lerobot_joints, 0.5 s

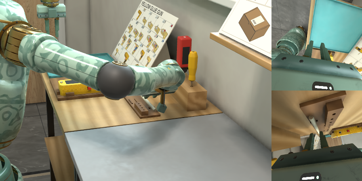R joints 88 75 -86 101 -63 55 -84, 540 -278 49, 25 75 -61, -95 31 -1, 20. L joints 113 61 -78 124 -124 128 90, 443 259 160, 0 0 -100, 94 -33 0, 25. Torso joints 179. Base. Camera -347 -1388 616, 56 75 -36, 81 -59 2
{"right_j1.pos": 87.8, "right_j2.pos": 75.0, "right_j3.pos": -85.6, "right_j4.pos": 101.4, "right_j5.pos": -63.0, "right_j6.pos": 55.0, "right_j7.pos": -84.3, "right_grip.pos": 18, "left_j1.pos": 112.6, "left_j2.pos": 60.7, "left_j3.pos": -78.1, "left_j4.pos": 123.8, "left_j5.pos": -123.7, "left_j6.pos": 128.4, "left_j7.pos": 89.7, "left_grip.pos": 22, "t1.pos": 179.0, "forward.pos": 0.0, "left.pos": 0.0, "turn_left.pos": 0.0}

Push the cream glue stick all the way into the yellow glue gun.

{"right_j1.pos": 85.6, "right_j2.pos": 74.7, "right_j3.pos": -86.0, "right_j4.pos": 100.7, "right_j5.pos": -62.6, "right_j6.pos": 53.1, "right_j7.pos": -86.0, "right_grip.pos": 18, "left_j1.pos": 112.6, "left_j2.pos": 60.7, "left_j3.pos": -78.1, "left_j4.pos": 123.8, "left_j5.pos": -123.7, "left_j6.pos": 128.4, "left_j7.pos": 89.7, "left_grip.pos": 22, "t1.pos": 179.0, "forward.pos": 0.0, "left.pos": 0.0, "turn_left.pos": 0.0}
